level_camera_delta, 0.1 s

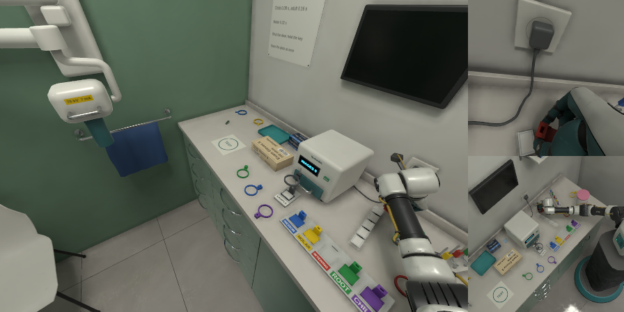R 594 586 431, -13 96 25, 99 12 8, 10, tips 15 30 124, 15 64 126, 7 45 62, -10 43 56, -22 42 51. Base. Camera 669, 0 64 77, 100 0 0

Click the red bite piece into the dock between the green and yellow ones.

R448489501502508498490t501511497i502489497m500500500r500499500l501500500 B500500500
